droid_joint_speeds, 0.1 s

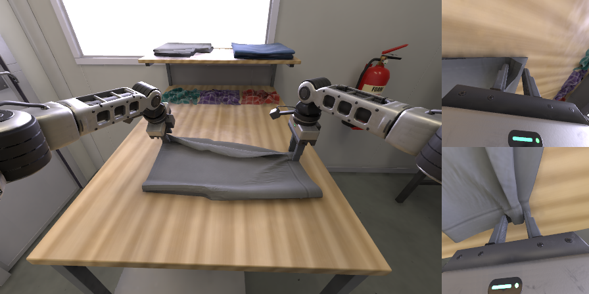R joints 86 26 -86 51 84 -86 -64, 609 -238 832, 6 0 -100, 100 -3 6, 35. L joints 88 19 -97 44 81 -58 -64, 705 195 838, 48 -1 -88, 88 -6 48, 30. Torso joints 308. Base. Head 0 35. Camera 128 0 1197, 81 0 -58, 0 -100 0

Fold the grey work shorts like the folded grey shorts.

[-0.02, -0.01, 0.02, 0.00, -0.11, 0.21, 0.02, 0.68, -0.03, 0.06, -0.04, 0.11, -0.23, 0.31, 0.19, 0.73, 0.000, 0.000, 0.000, 0.00, 0.00, 0.00]
